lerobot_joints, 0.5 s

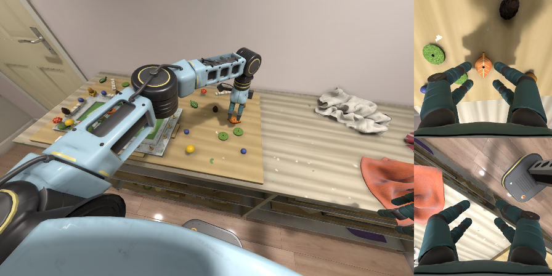R joints 129 106 -113 130 -88 107 75, 312 -401 969, 0 0 -100, -68 74 0, 42, tips 19 -29 131, 19 29 131, -19 29 131, -19 -29 131. L joints 94 1 -100 41 100 -86 -141, 599 43 912, 0 0 -100, 100 0 0, 37, tips 19 26 131, 19 -27 131, -19 -26 132, -19 26 131. Torso joints 650. Base. Head 18 53. Camera 124 21 1342, 57 19 -80, 31 -95 0
{"right_j1.pos": 128.8, "right_j2.pos": 105.6, "right_j3.pos": -113.2, "right_j4.pos": 130.5, "right_j5.pos": -88.0, "right_j6.pos": 107.3, "right_j7.pos": 74.6, "right_grip.pos": 38, "right_thumb_x.pos": 18.6, "right_thumb_y.pos": -29.1, "right_thumb_z.pos": 131.1, "right_index_x.pos": 18.6, "right_index_y.pos": 29.0, "right_index_z.pos": 131.2, "right_middle_x.pos": -18.6, "right_middle_y.pos": 29.0, "right_middle_z.pos": 131.2, "right_ring_x.pos": -18.6, "right_ring_y.pos": -29.0, "right_ring_z.pos": 131.2, "left_j1.pos": 93.6, "left_j2.pos": 1.4, "left_j3.pos": -100.5, "left_j4.pos": 41.5, "left_j5.pos": 100.0, "left_j6.pos": -85.6, "left_j7.pos": -140.6, "left_grip.pos": 33, "left_thumb_x.pos": 18.8, "left_thumb_y.pos": 26.0, "left_thumb_z.pos": 131.5, "left_index_x.pos": 18.6, "left_index_y.pos": -26.8, "left_index_z.pos": 131.1, "left_middle_x.pos": -18.6, "left_middle_y.pos": -26.1, "left_middle_z.pos": 131.6, "left_ring_x.pos": -18.6, "left_ring_y.pos": 26.5, "left_ring_z.pos": 131.4, "t1.pos": 650.4, "forward.pos": 0.0, "left.pos": 0.0, "turn_left.pos": 0.0, "pan.pos": 18.0, "tilt.pos": 53.2}

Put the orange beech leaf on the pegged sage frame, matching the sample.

{"right_j1.pos": 128.8, "right_j2.pos": 105.6, "right_j3.pos": -113.2, "right_j4.pos": 130.5, "right_j5.pos": -88.0, "right_j6.pos": 107.3, "right_j7.pos": 74.6, "right_grip.pos": 38, "right_thumb_x.pos": 18.6, "right_thumb_y.pos": -29.7, "right_thumb_z.pos": 131.2, "right_index_x.pos": 18.6, "right_index_y.pos": 29.3, "right_index_z.pos": 131.4, "right_middle_x.pos": -18.6, "right_middle_y.pos": 29.3, "right_middle_z.pos": 131.4, "right_ring_x.pos": -18.6, "right_ring_y.pos": -29.3, "right_ring_z.pos": 131.4, "left_j1.pos": 89.2, "left_j2.pos": 0.5, "left_j3.pos": -100.9, "left_j4.pos": 39.3, "left_j5.pos": 97.8, "left_j6.pos": -82.4, "left_j7.pos": -141.0, "left_grip.pos": 33, "left_thumb_x.pos": 18.8, "left_thumb_y.pos": 26.4, "left_thumb_z.pos": 131.8, "left_index_x.pos": 18.6, "left_index_y.pos": -27.0, "left_index_z.pos": 130.8, "left_middle_x.pos": -18.6, "left_middle_y.pos": -26.2, "left_middle_z.pos": 131.6, "left_ring_x.pos": -18.6, "left_ring_y.pos": 26.6, "left_ring_z.pos": 131.4, "t1.pos": 650.4, "forward.pos": 0.0, "left.pos": 0.0, "turn_left.pos": 0.0, "pan.pos": 18.0, "tilt.pos": 53.2}
